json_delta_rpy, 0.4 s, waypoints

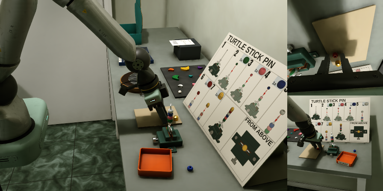R 566 -86 905, 39 -6 -92, 16 99 0, 28. Camera 375 -838 1436, 14 85 -50, 99 -16 0

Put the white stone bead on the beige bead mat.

{"arm": {"position": {"x": -2.0, "y": -27.4, "z": 113.4}, "rotation": {"roll": -0.1, "pitch": -0.2, "yaw": -5.1}}}
